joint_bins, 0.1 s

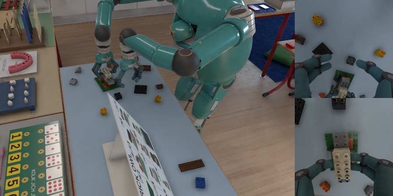R joints 86 52 -78 96 81 -77 63, 492 -145 48, 1 0 -100, 100 2 1, 27, tips 0 -25 127, 12 19 129, -12 19 129. L joints 92 39 -74 101 -98 86 97, 440 29 101, 0 0 -100, 96 27 0, 56, tips 0 37 135, 12 -36 136, -12 -36 136. Torso joints 451. Base. Camera 824 867 804, -38 -66 -65, -88 48 3

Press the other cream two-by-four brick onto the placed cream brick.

128 128 128 128 128 128 128 63 128 126 128 128 129 128 128 129 128 128 128 128 128 128 128 128 113 128 128 128 128 128 128 128 128 128 128 128 128 128
